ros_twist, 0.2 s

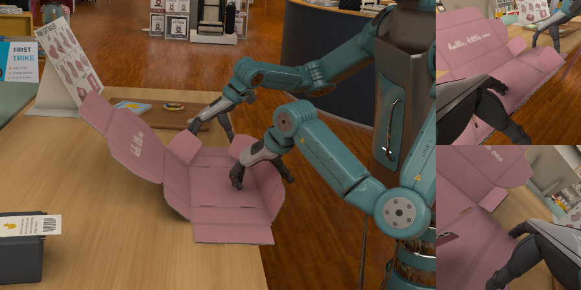R 529 -255 801, -9 0 -100, 100 -3 -9, 96, tips 15 -12 123, 21 106 124, 5 109 125. L 417 29 814, -30 -41 -86, -94 26 21, 96, tips 15 13 123, 21 -105 124, 5 -102 126. Base. Camera 579 1314 1310, -4 -95 -31, -100 2 6

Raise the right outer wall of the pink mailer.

right_twist: {linear: {x: -0.011, y: -0.005, z: 0.001}, angular: {x: 0.00, y: 0.00, z: 0.00}}
right_gripper: {position: 0.096}
right_thumb: {thumb_x: 0.000, thumb_y: 0.000, thumb_z: 0.000}
right_index: {index_x: 0.000, index_y: 0.000, index_z: 0.000}
right_middle: {middle_x: -0.005, middle_y: -0.004, middle_z: -0.003}
left_twist: {linear: {x: 0.000, y: 0.000, z: 0.000}, angular: {x: 0.00, y: 0.00, z: 0.00}}
left_gripper: {position: 0.096}
left_thumb: {thumb_x: -0.001, thumb_y: -0.005, thumb_z: 0.003}
left_index: {index_x: 0.000, index_y: 0.000, index_z: 0.000}
left_middle: {middle_x: -0.003, middle_y: -0.010, middle_z: 0.000}
cmd_vel: {linear: {x: 0.000, y: 0.000}, angular: {z: 0.00}}
